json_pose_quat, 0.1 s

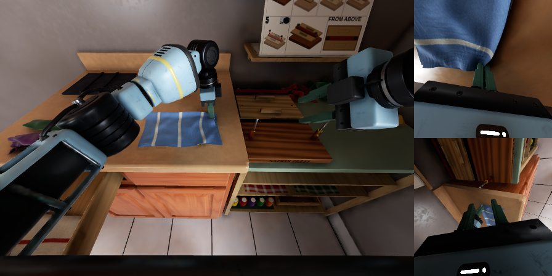R 461 -222 1068, 60 20 -77, -79 1 -61, 37. L 636 -18 915, -4 -14 -99, 100 -3 -4, 2. Base. Head 0 49. Camera 209 0 1258, 66 0 -75, 0 -100 0
{"right": {"position": [0.461, -0.222, 1.068], "rotation": [0.296, -0.687, 0.645, -0.158], "gripper": 0.037}, "left": {"position": [0.636, -0.018, 0.915], "rotation": [0.036, 0.714, 0.696, -0.066], "gripper": 0.002}, "base": [0.000, 0.000, 0.000], "head": [0.001, 0.848]}

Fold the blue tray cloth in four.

{"left": {"position": [0.635, -0.018, 0.912], "gripper": 0.001}, "head": [0.003, 0.848]}
